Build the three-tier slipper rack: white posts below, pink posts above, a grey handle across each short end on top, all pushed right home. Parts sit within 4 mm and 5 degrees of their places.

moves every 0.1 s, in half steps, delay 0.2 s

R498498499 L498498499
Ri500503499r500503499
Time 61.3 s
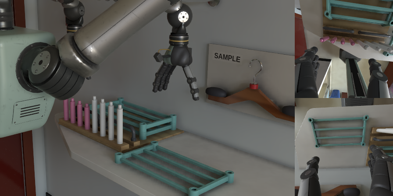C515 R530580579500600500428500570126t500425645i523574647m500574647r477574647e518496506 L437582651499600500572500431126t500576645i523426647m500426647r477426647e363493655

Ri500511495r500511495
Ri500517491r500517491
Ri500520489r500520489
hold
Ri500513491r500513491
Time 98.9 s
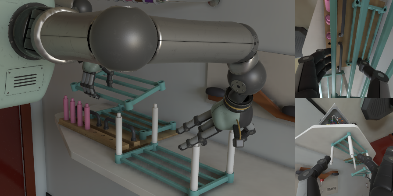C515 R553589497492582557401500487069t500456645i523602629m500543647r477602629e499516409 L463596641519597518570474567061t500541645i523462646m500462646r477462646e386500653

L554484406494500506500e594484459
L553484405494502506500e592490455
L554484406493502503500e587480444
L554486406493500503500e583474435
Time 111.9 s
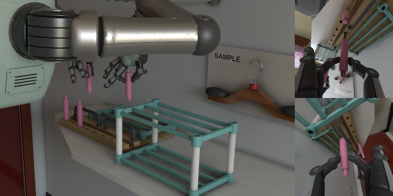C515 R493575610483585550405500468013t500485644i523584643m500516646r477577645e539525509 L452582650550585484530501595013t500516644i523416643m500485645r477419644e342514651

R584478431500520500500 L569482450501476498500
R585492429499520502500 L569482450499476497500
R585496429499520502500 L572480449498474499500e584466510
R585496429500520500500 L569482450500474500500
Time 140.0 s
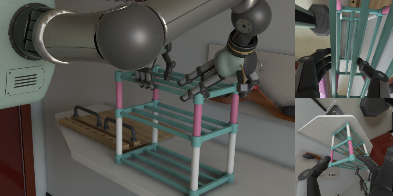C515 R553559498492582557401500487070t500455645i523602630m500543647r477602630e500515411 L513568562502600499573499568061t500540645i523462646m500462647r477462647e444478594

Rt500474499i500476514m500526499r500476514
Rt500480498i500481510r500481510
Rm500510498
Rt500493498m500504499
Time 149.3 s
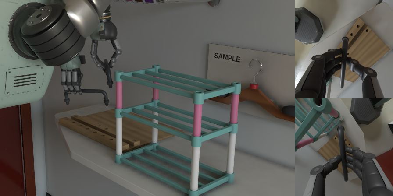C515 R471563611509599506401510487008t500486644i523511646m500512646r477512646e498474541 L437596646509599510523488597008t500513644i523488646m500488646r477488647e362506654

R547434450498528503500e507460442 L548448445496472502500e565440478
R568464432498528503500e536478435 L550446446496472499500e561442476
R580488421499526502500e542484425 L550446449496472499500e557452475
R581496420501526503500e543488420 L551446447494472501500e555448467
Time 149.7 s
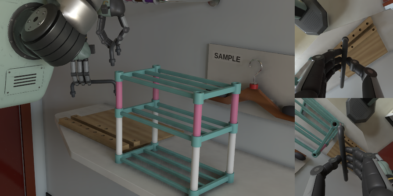C515 R479545603507600504401507507008t500486644i523511646m500512646r477512646e496461528 L447585635506599509501491600008t500513644i523488646m500488646r477488647e376492651

R578498417499526504500e546500423 L548446445494472501500e556448462
R577498419498526503500e545508427 L547446447497472501500
R579498420499526502500e542510429 L546446449497472501500e551460462
R579498420499526502500e538512427 L546448449496472499500e548456455
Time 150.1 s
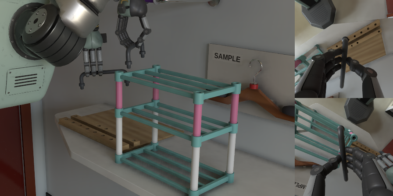C515 R497544586505600503404504527008t500486644i523511646m500512646r477512646e506459511 L458573624504600507480494598008t500513644i523488646m500488646r477488647e388480644

R576498421498524503500e532514430 L546448449496474499500e545464458
R579500420498524503500e526516431 L547448447494474501500e548474460
R578498422499526502500e522516433 L547448450494472501500e545470453
R578498422499526502500e516516436 L546448451497472501500e541464445
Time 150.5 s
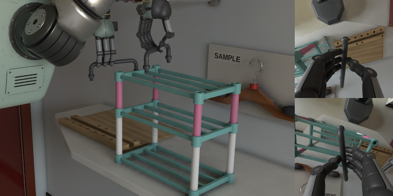C515 R515544569503600501410502545008t500486644i523511646m500512646r477512646e515462494 L469562614502600505460497592008t500513644i523488646m500488646r477488647e398471635

R578498422499526502500e501504441 L545448450497474501500e538472449
R574498424499524502500e497502450 L541452453496474499500e539484459
R570496429499524502500e501508458 L536456459496476499500e535484458
R562498438499520502500 L529464466497480501500e526478453
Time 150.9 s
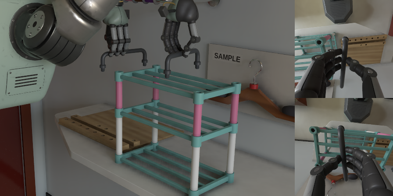C515 R535544550501600500422500563008t500486644i523511646m500512646r477512646e518465475 L481550602500600502440499580008t500513644i523488646m500488646r477488647e408464622

R544504455497516501500 L522480474498486499500e521486464
R530508469498512499500 L515494481498490499500
R512506486 L505500492
R499500497
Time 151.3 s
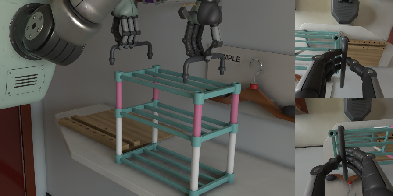C515 R545545539499600500430500572008t500486644i523511646m500512646r477512646e519467470 L486545596500600501432500573008t500513644i523488646m500488646r477488647e412461615

hold
hold
hold
hold
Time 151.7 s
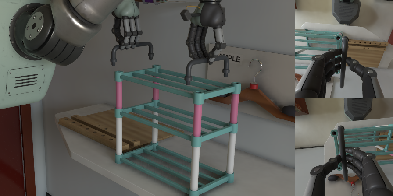C515 R546545539500600500431500572008t500486644i523511646m500512646r477512646e519468468 L487545595500600500431500572008t500513644i523488646m500488646r477488647e413461615

hold
R497498501 Lt500472484r500518491
hold
R493496503 L493500503
L493500503
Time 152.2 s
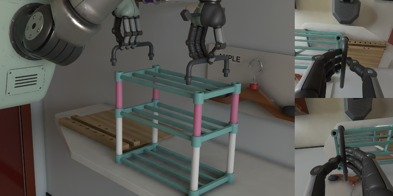C515 R547545538500600500431500572008t500486644i523511646m500512646r477512646e519468469 L487546595500600500431500572008t500513644i523488646m500488646r477488647e413461615

R494498501
hold
hold
R505500496t500527485m500483492r500484493 L501500496
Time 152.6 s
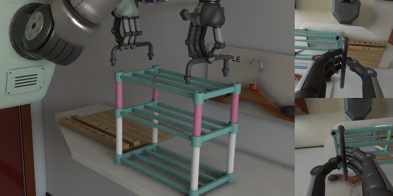C515 R546545539500600500431500572008t500486644i523511646m500512646r477512646e519468469 L487546596500600500431500572008t500513644i523488646m500488646r477488646e413461615

R512502493 L505502492
R518504490502502501500 L510504488
R520506487 L513504484498500499500
R523506487 L514506483
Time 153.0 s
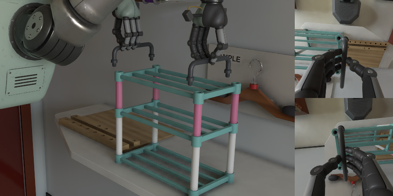C515 R548546538500600500431500572007t500486644i523511646m500512646r477512646e519468469 L488546595500600500431500572008t500513644i523488646m500488646r477488646e414461615

R519506489500502500500 L512506486498502499500
R509512494 L505512492
R500520500 L497520498
R494524501 L494526501
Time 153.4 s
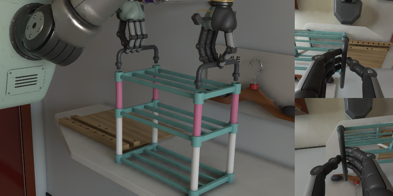C515 R553548535499600500432499573007t500486644i523511646m500512646r477512646e521470468 L492548591500600499431501573008t500513644i523488646m500488646r477488646e418463613

R494524501 L497524501
R496514499 L496514499
hold
hold
